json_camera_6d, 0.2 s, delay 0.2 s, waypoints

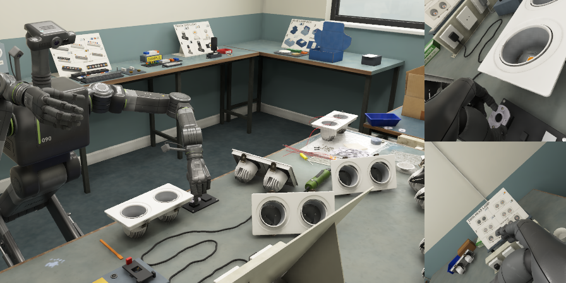R -339 -94 1118, 95 12 28, 22 40 -89, 96, tips 15 -12 123, 21 106 124, 4 106 125, -13 107 122, -28 104 102. L -63 203 1576, 0 93 36, -25 -35 90, 15, tips 15 -26 124, 15 -68 125, 6 -44 69, -10 -41 61, -22 -40 55. Base. Camera 1572, 1 -93 -37
{"right": {"position": [-0.339, -0.094, 1.118], "rotation": [0.220, -0.909, -0.355, 0.216, 0.400, -0.891], "gripper": 0.096, "thumb": [0.015, -0.012, 0.123], "index": [0.021, 0.106, 0.124], "middle": [0.004, 0.106, 0.125], "ring": [-0.013, 0.107, 0.122], "little": [-0.028, 0.104, 0.102]}, "left": {"position": [-0.063, 0.203, 1.576], "rotation": [-0.969, 0.089, -0.232, -0.248, -0.354, 0.902], "gripper": 0.015, "thumb": [0.015, -0.026, 0.124], "index": [0.015, -0.068, 0.125], "middle": [0.006, -0.044, 0.069], "ring": [-0.010, -0.041, 0.061], "little": [-0.022, -0.040, 0.055]}, "base": [0.000, 0.000, 0.000]}

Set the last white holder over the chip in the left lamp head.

{"right": {"position": [-0.339, -0.094, 1.118], "rotation": [0.221, -0.907, -0.358, 0.214, 0.403, -0.890], "gripper": 0.096, "thumb": [0.015, -0.012, 0.123], "index": [0.021, 0.106, 0.124], "middle": [0.004, 0.106, 0.125], "ring": [-0.013, 0.107, 0.122], "little": [-0.028, 0.104, 0.102]}, "left": {"position": [-0.071, 0.133, 1.540], "rotation": [-0.969, 0.089, -0.231, -0.248, -0.355, 0.901], "gripper": 0.000, "thumb": [0.015, -0.030, 0.124], "index": [0.015, -0.065, 0.124], "middle": [0.006, -0.044, 0.069], "ring": [-0.010, -0.040, 0.061], "little": [-0.020, -0.039, 0.056]}, "base": [0.000, 0.000, 0.000]}
